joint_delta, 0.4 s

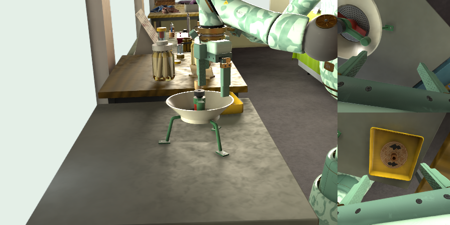R joints 24 31 -9 109 143 165 100, 422 -325 154, 0 0 -100, 42 -91 0, 110. L joints 66 22 -58 87 109 -134 -59, 516 125 213, 0 0 -100, -32 95 0, 110. Torso joints 354. Base. Camera 697 1125 494, -6 -94 -32, -100 8 -5

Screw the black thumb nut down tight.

L501504499501504498499500 B500500500
